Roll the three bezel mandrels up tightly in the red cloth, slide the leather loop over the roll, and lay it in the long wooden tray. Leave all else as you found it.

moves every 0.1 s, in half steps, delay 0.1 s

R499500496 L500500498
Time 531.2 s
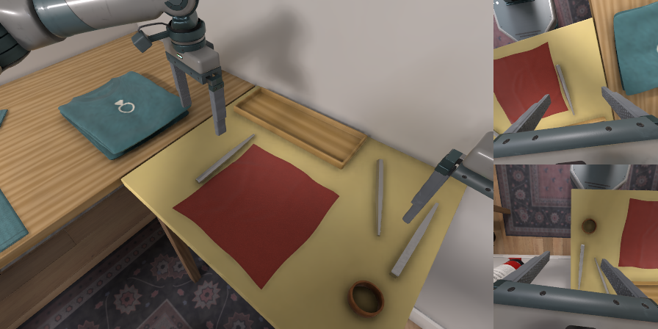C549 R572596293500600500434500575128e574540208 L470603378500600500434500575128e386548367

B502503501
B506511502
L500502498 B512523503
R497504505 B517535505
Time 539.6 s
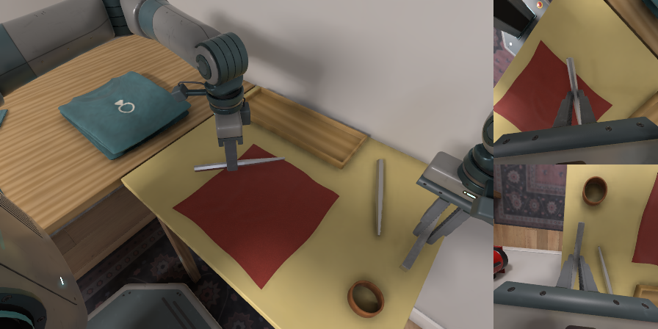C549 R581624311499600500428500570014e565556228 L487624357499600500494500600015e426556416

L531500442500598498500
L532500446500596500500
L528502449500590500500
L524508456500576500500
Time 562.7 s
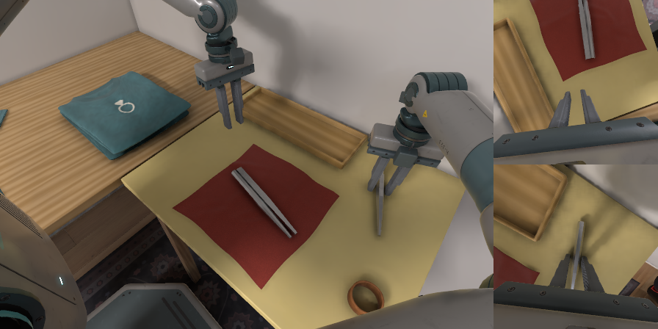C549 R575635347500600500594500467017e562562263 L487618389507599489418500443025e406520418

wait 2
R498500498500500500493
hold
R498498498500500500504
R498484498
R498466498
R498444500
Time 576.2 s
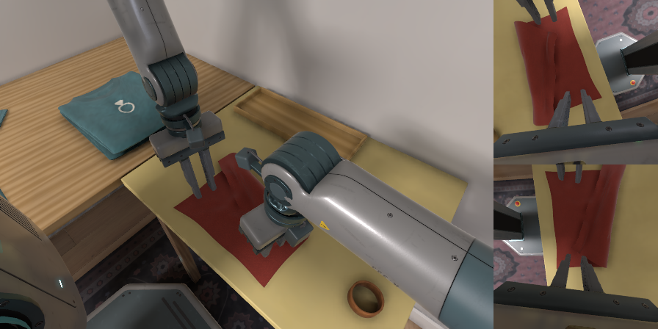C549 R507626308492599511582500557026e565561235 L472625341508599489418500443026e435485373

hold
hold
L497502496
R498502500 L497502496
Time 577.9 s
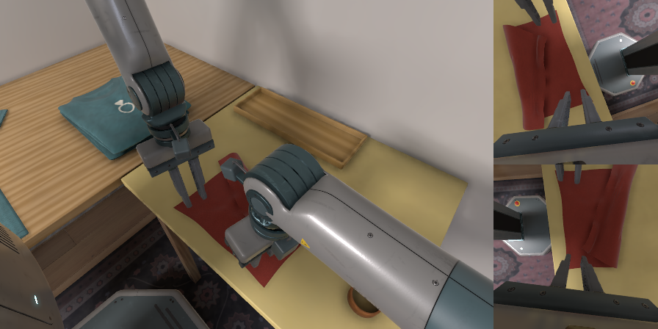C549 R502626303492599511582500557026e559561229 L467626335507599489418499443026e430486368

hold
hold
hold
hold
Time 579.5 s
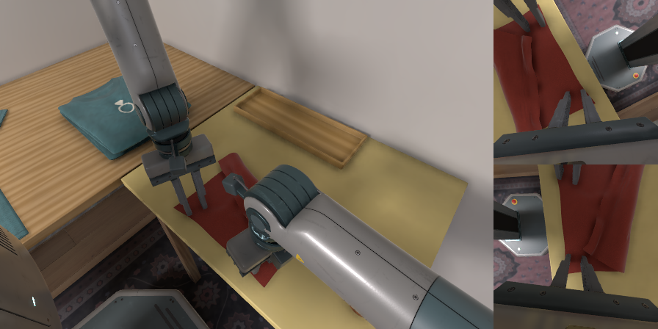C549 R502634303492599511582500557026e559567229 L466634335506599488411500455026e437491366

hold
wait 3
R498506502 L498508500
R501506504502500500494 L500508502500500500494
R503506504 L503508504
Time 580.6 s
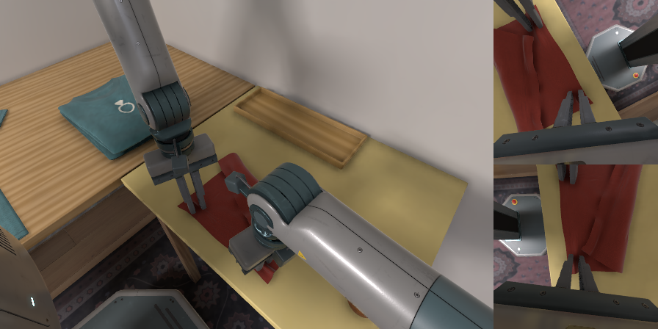C549 R503634304492599511582501557009e559567228 L467634335506599488411500455008e436493369

hold
L498506502
R500504502500500500497 L498506502500500500497
R500506502
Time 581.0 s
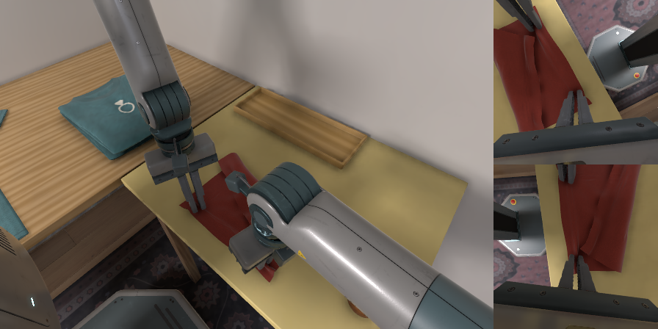C549 R503634304492599511582500557003e559567229 L468634335507599487411500455003e436493369

R500506500500500500504 L496508501500500500504
hold
R498506498502500500495 L496506501502500502495
hold
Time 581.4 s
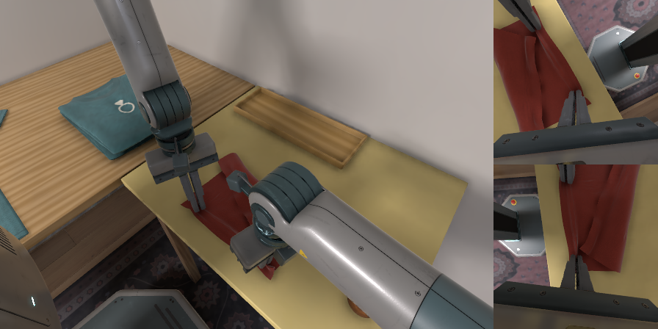C549 R503634304492599511582500557004e559567229 L468634336507599487411500455003e435493370

hold
L494508499500500500500
hold
R500506500498500498500
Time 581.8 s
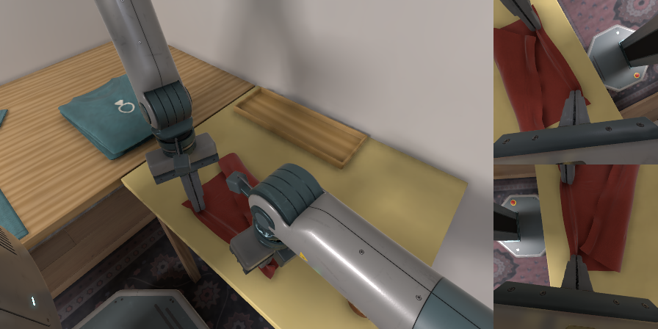C549 R503634304492599512582500557002e559567228 L468634336507599487411500455002e436493369

hold
hold
hold
hold
R502494502 L503482505
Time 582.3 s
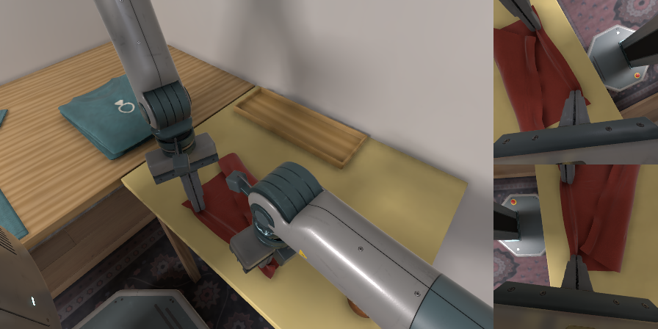C549 R503634304492599511582500557002e559567229 L468634336507599487411500455002e436492369

R507480505 L511454512500498502500
R510466508 L520432518
R512458510 L525424521500496502500
R517458511 L534426526500496500500
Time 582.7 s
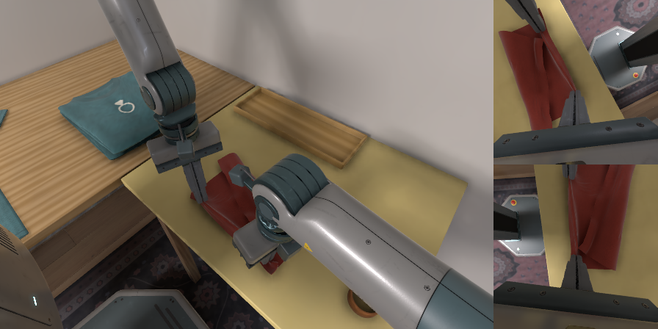C549 R505630305492599511582500557002e559564229 L471625338506599488411500454001e426491378

R521462514 L541430528500494500500
R522466516 L548442535500492500500
R525470519 L551452538500492500500
R527476521 L558464543500492500500
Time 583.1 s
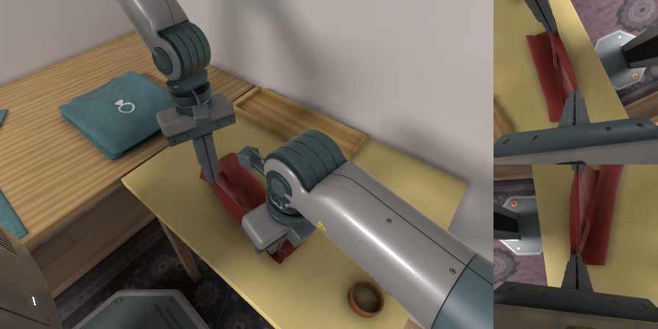C549 R509623308492599511582500557002e559560229 L479614344506599488413499450001e420492384

R529480521 L563472546500492500500
R531484522 L565484548502492500500e512522510
R534488524 L565496548502492498500e520524506
R534496524 L563510546502492498500e528530504
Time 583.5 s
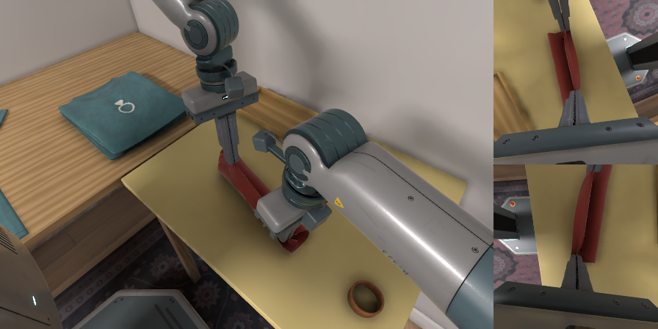C549 R515620312492599511582500557002e559559230 L491610352507599488416499446001e421496387

R534502524 L563522546502492500500
R531510522 L558536545502494500500
R531514522 L553548540
R526516519 L544558534502496498500
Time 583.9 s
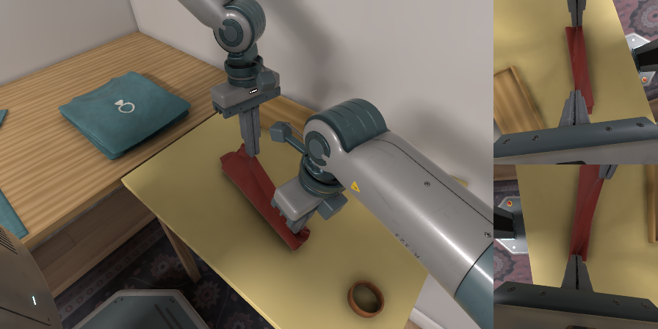C549 R520620316492599511582500557002e559559230 L501614359507599488418499443001e426502388

R522516516e501496506 L534564528
R515518511e501498506 L523560520e523562520
R512516508 L513552512
R510520508 L503552505
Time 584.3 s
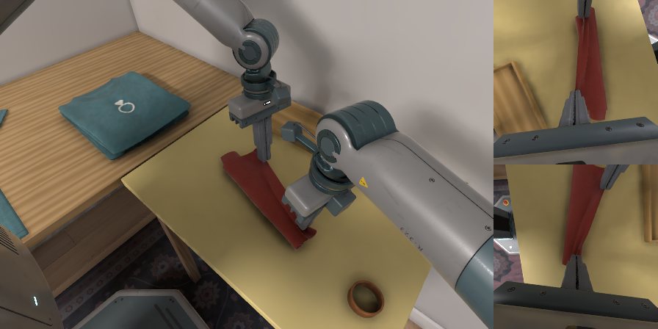C549 R524623319492599512582500557002e559560232 L507625363507599488418499442001e432514391

R510522508500500500511 L498556502500500500511
R507518505 L496544501
L498524500
R498504500
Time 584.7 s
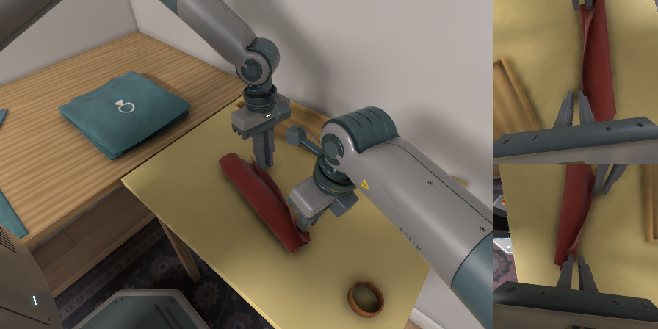C549 R526626320492599511582500557013e559561232 L507633364507599488418499442012e434520392

R500502502500500498509 L498502500502500498510
R515500511 L513498512
R529496522500500500504 L529496522500500500503
R534488526 L535488529500500500500
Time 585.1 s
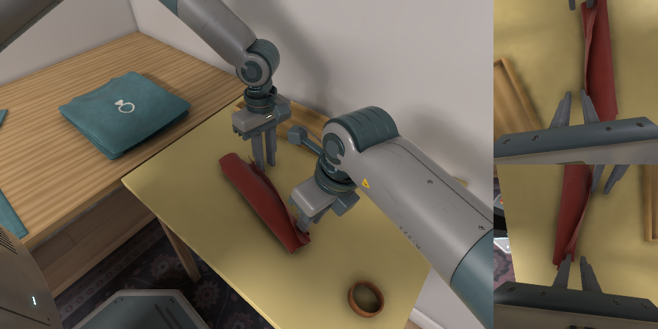C549 R528626321492599511582500557026e559561232 L508632365508599489418500442025e434520392

R529480522 L526480527
R520466516 L512464526
R515458505499502496514 L499452523500500500504e484478503
R521468473486508491500 L492454512
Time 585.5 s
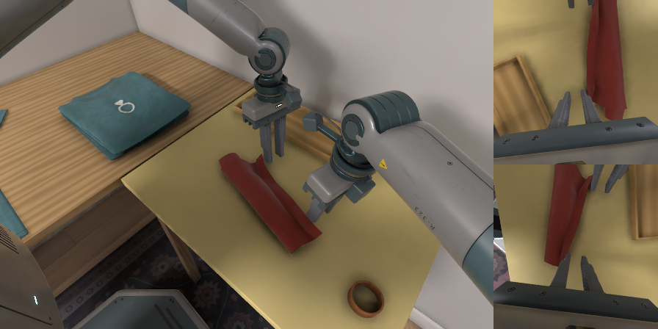C549 R533622324492599511582500557039e559560234 L513628369507599489418499443030e435522393

R529484433470514484521 L489468496502500502509
R539500392452522475500 L486484474504500501500
R545502366442528469515e499462513 L484494454507500503511
R545504364442530469500e497448513 L479498441507500505500
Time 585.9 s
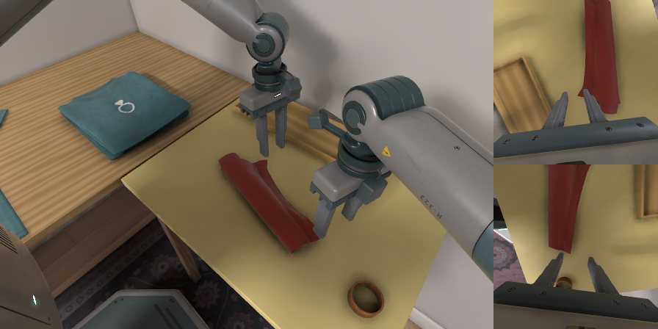C549 R539619312502600493587502549075e559555235 L512623368507599490418500442049e433517392

R541504375447526472504e496442511 L476498434507500505510
R531516404461520480500e496448509 L475500430507500505500
R522526430475512487500e496462503 L475498430507500505511
R512526461486506493500e498476500 L475502430508500507500
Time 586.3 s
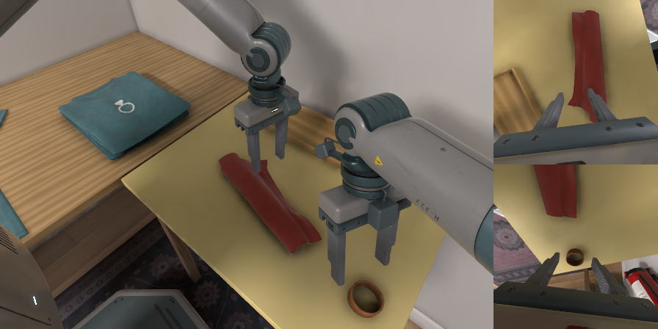C549 R546621292513592464594500535080e559547235 L508622357504600495418500443070e436511385

Re499492504 L475500430508500507509
L475500432505500505500
L477498439505500503500
L483500459
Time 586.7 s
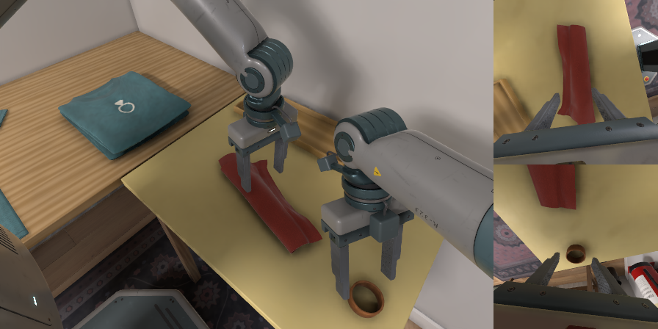C549 R547624289515591460594500534080e559545236 L504622345501600499418500442079e441506376

L492500479502500502500
hold
hold
hold
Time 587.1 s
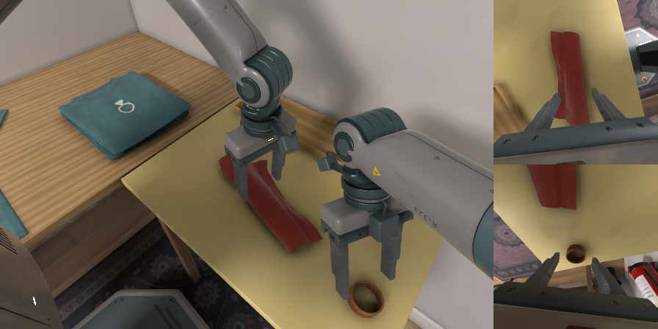C549 R547624289515591460594500534080e559545236 L503622341500600500418500442079e443504372

hold
hold
L496500503
R496500501
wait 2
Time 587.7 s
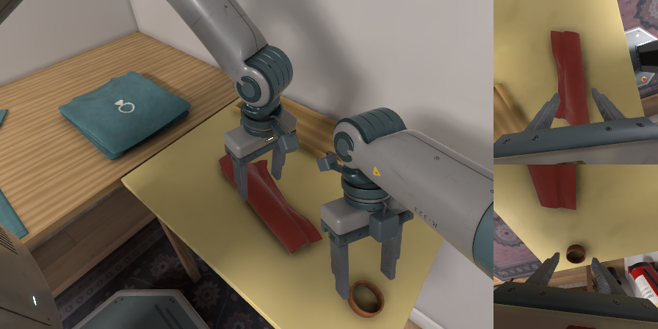C549 R547624289515591460594500534080e559545236 L503622341499600500418500442079e443504372

R498500500
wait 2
R502524491500500500492 L498522500
R505546483 L498542500e516522497
R507560476 L498556500e520528496
R506554478 L498552500e520526496
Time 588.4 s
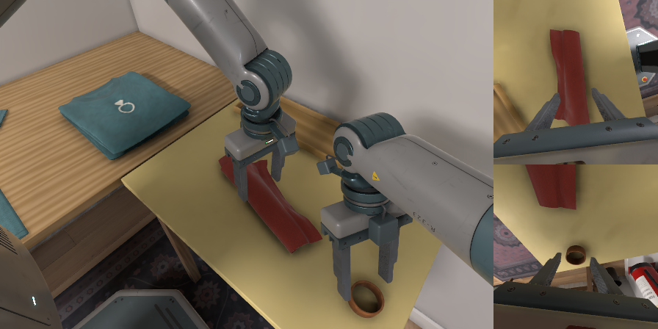C549 R547628287515591460594500534072e559548234 L503626341499600500418500442079e445507372

R503534485 L498548498e516526501
L496544501e515524501
L496530501
hold
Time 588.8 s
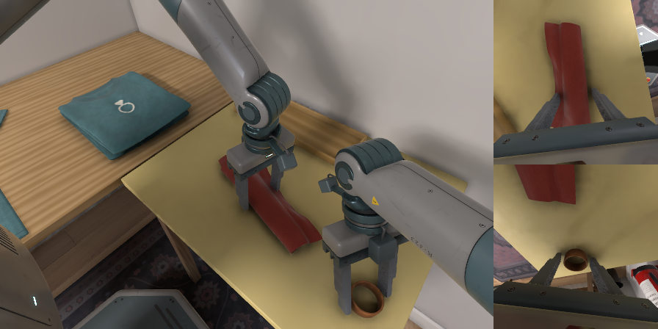C549 R548634285514591460594500534072e559550233 L503633341499600500418500442079e447510371

hold
R498500500500500500476 L498504498500500500460
L498504500500500500460
L498504500500500500461
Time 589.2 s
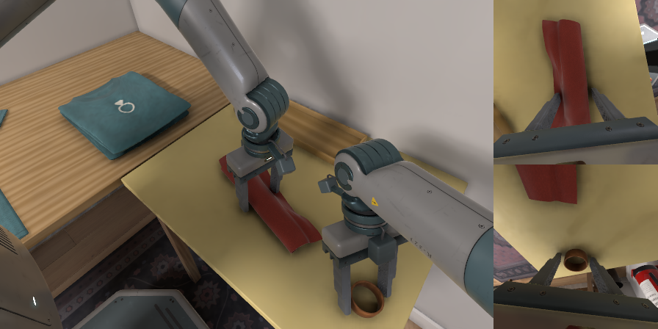C549 R548634285514591460594500534067e559550233 L503635341500600500418500442065e448511371

L496504499
hold
hold
R495480505514496507496 L496500499496500499500
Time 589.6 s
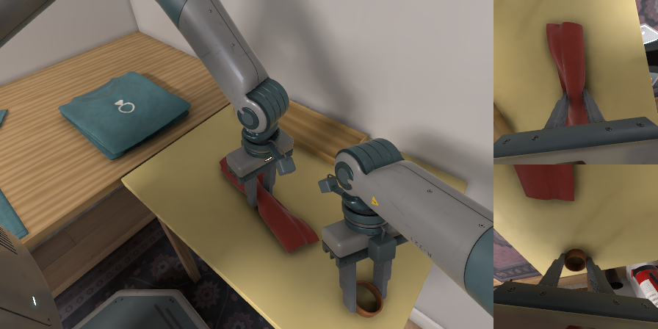C549 R548634285514591460594500534052e559550233 L503635341500600500418500442034e448511371

R492460510526490519500 L496496499493500497500
R486454513543484532500 L496492499493500495500
R483464516553482540500 L498490498493500495500
R481476518560480543500 L500486498492500493500
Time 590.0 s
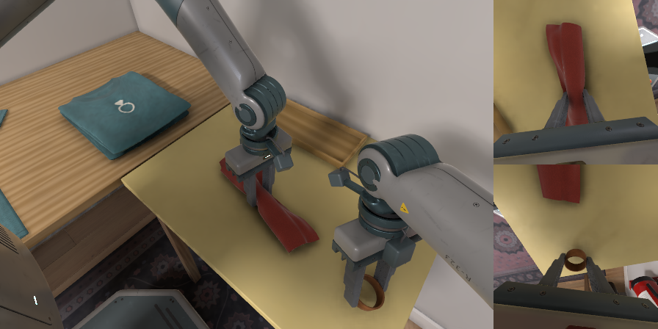C549 R547627287502598481591506542052e558549217 L503634341502600497418500443034e446511374

R482482520562478544500e471520373 L500484500491500494500
R480486521562478544500 L498484500491500494500
R480486521562478544500 L498484500492500493500
R478486521562478544500 L498486498492500493500
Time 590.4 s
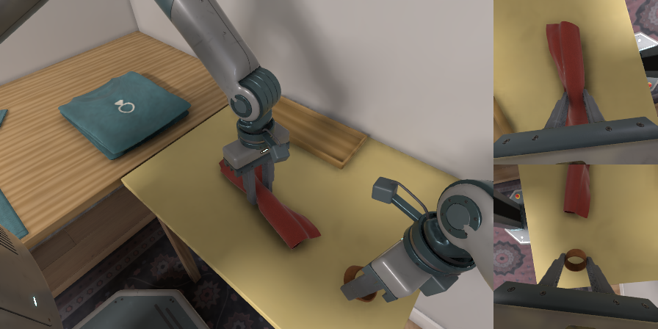C549 R544625290479597512583511555052e554552200 L503632341505600492418499443034e443511377

R478488521562478544500 L498486498493500495500
R476490523562478544500 L498484500495500497500
R473494528560480543500
R471506535551484536500
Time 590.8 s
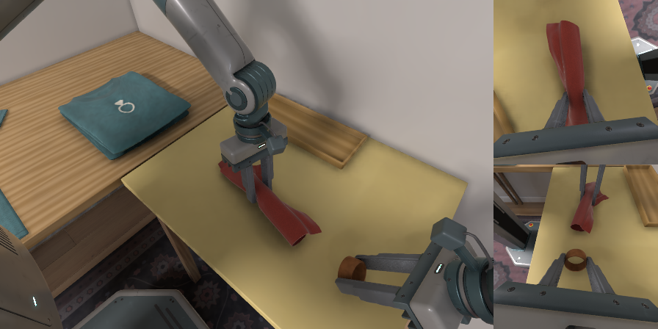C549 R540623294451577540571509569052e549559187 L503630341507599489418499443034e441511381

R467518538540488526500
R474518530524492515500
hold
hold
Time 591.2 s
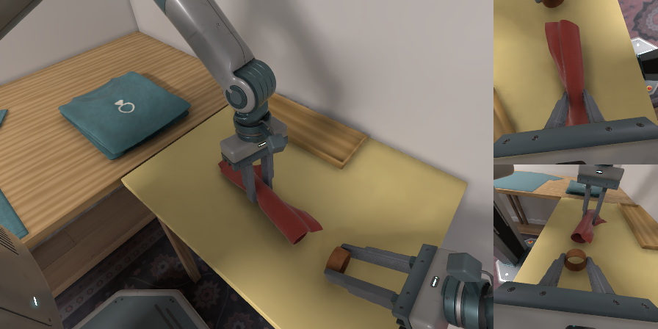C549 R536625300437558551565504576052e549565187 L503630341507599489418499443034e440511381

hold
hold
R494496511507486492500
R492492522513472485500e519494543
R492488530518462480500
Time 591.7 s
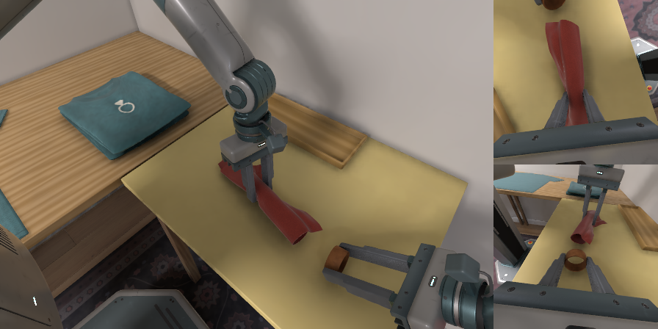C549 R536625300437558551564503577052e550566188 L503630341507599489418500443034e440511381

R494488532520460477500
R492488530520460477500
R491490533520464479500
R485494534513474485500
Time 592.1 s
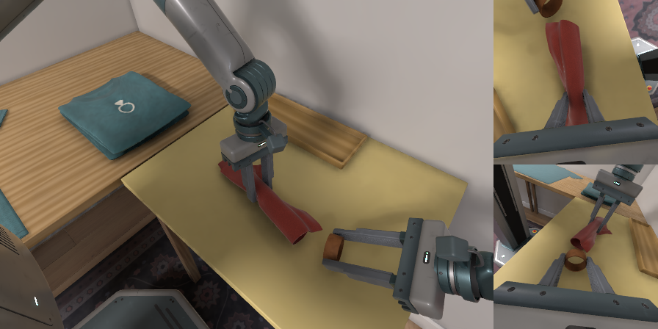C549 R535622306433561541541484590052e554566200 L503630341507599489418499443034e440511381

R477500536506486491500
R472502530498496498500
R468500521490502502500
R464498503480508510500
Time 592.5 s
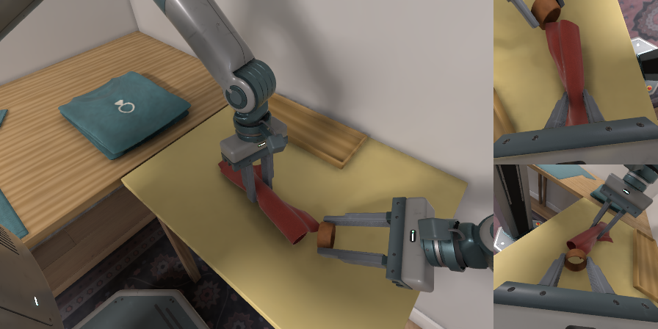C549 R532622312432563538532479592052e555566205 L503630341507599489418500443034e440511381

R461496490471512518500
R459500482469514527500
R459504480472516532500
R470506486481512525500
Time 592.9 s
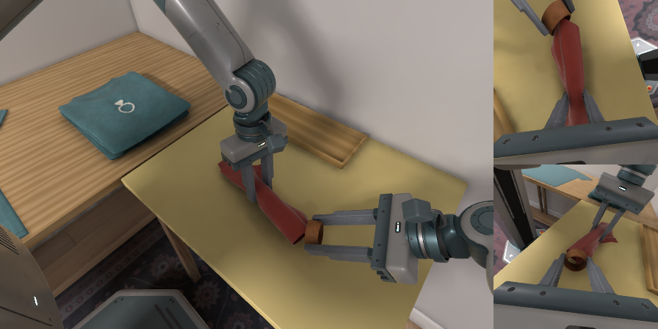C549 R525622311427561532540498592052e556566207 L503630341507599489418500443034e440511381

R484504491
R493500497
hold
hold
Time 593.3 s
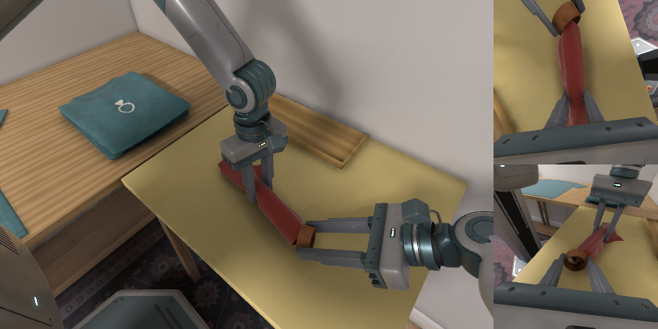C549 R523622309424557532543508590052e556567207 L503630341507599489418500443034e440511381

R495502503502514502500
R491502506505530505500
R487502507508540507500e480498433
R486502509507544505500e477494431
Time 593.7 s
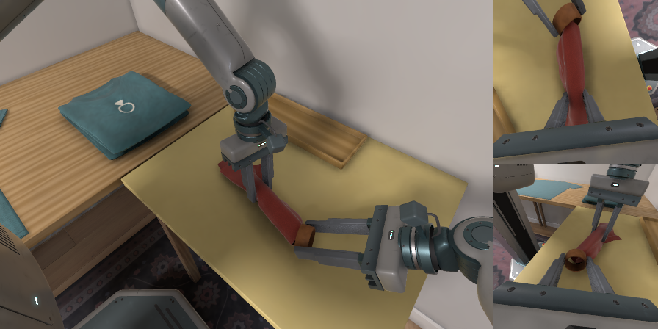C549 R522623310427555540552507585052e554568200 L503630341507599489418499443034e440511381

R486502513505544503500e479490441
R487506517500544502500
R490506519498544500500
R490504520496542499500
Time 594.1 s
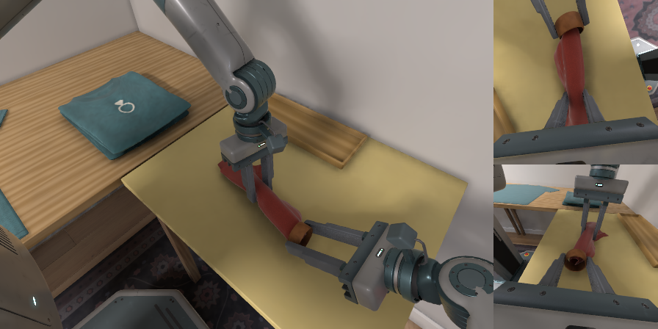C549 R520623312437553557570507571052e551566192 L503630341507599489418500443034e440511381

R491500514496530499500
hold
hold
hold
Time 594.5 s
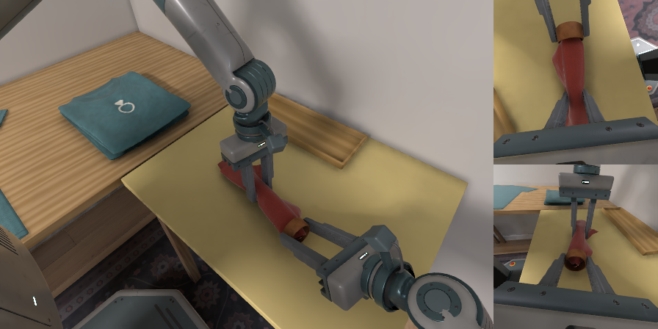C549 R519623315449554567583508556052e549565188 L503630341507599489418500443034e440511381

hold
R490504512491502514500
R485506526481504526500
R483510534475506536500
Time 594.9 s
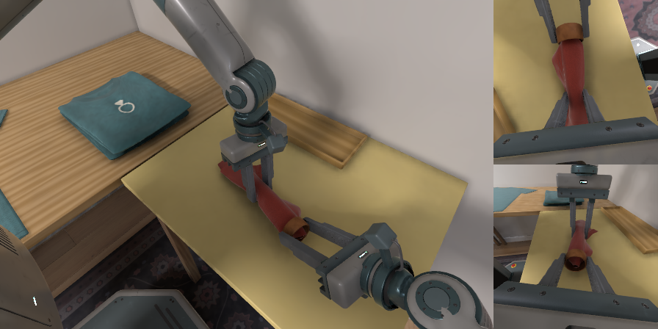C549 R519624316448554566583513555052e550565188 L503630341507599489418500443034e440511381

R483508536475506536500
R487506525483504526500
hold
hold
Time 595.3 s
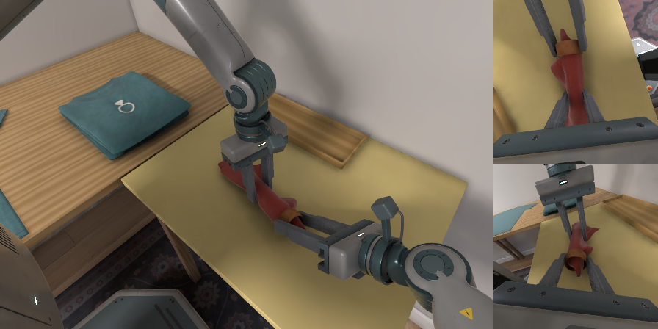C549 R516625321439551560579536549052e553567198 L503630341507599489418499443034e440511381

hold
hold
R490502512489502515500
R483504524479506529500e514500548
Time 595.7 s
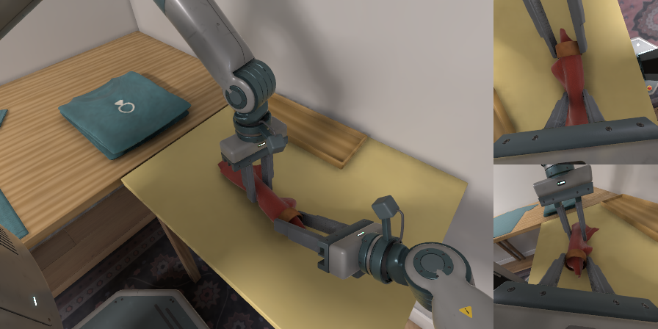C549 R516625321439551560579537549052e554567199 L503630341507599489418500443034e440511381

R477504536473506538500e517506564
R479502535473506538500
R485502524481504526500
R490500510
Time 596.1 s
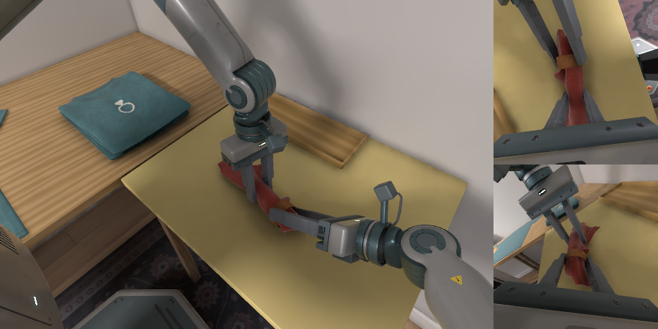C549 R513625327430546555570560539052e556569208 L503630341507599489418500443034e440511381

hold
R496500501500502500500
hold
hold
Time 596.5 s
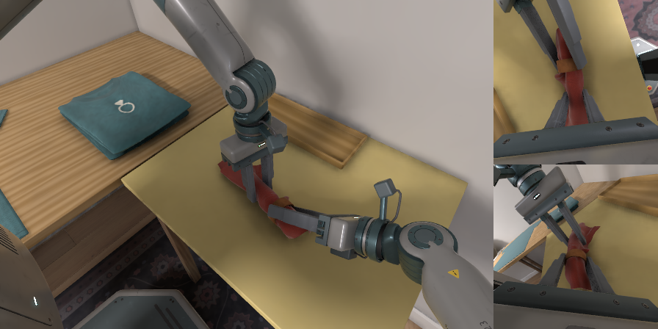C549 R513625327429545555568563537052e556569210 L503630341507599489418500443034e440510381

R488502513494502509500
R481504525486502519500
R474506534481504526500
R474506534481504526500
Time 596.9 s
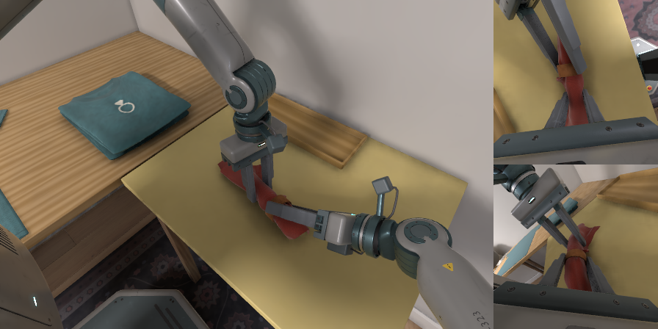C549 R510626331426541553562572531052e557571215 L503630341507599489418500443034e440511381

R480504523
R488502511497502505500
R494500501512498481500
R496500499528494459500
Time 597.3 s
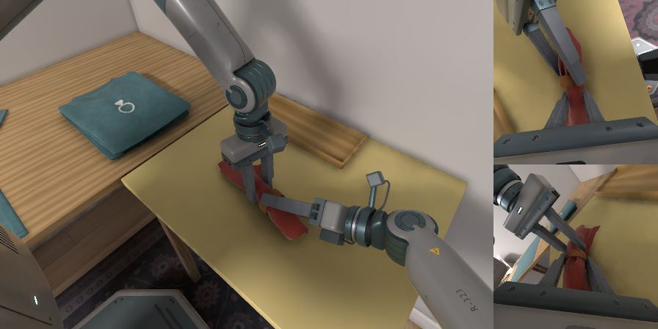C549 R508626334424539552558577527052e557572219 L503630341507599489418499443034e440511381

R496500499538490445500
R496502499541490440500e499472474
R498500500543490440500
R498500500543490440500
